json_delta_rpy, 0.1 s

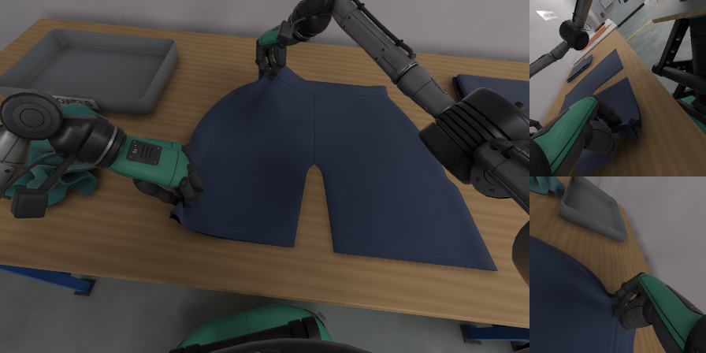R 686 -158 52, 0 0 -100, 77 64 0, 0, tips 17 45 122, 21 59 125, 4 59 124, -12 54 122, -27 56 110. L 370 72 51, -1 -7 -100, 16 98 -7, 0, tips 16 -40 123, 21 -56 125, 4 -56 125, -13 -51 122, -28 -52 110. Base. Head -12 48. Camera 146 -16 445, 52 -14 -84, -20 -98 3

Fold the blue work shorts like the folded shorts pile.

{"right": {"position": {"x": -0.3, "y": -1.8, "z": 2.0}, "rotation": {"roll": 0.4, "pitch": -0.6, "yaw": 0.0}}, "left": {"position": {"x": -0.7, "y": -3.1, "z": 7.0}, "rotation": {"roll": -0.5, "pitch": 0.1, "yaw": 0.0}, "grip": 0.00}}
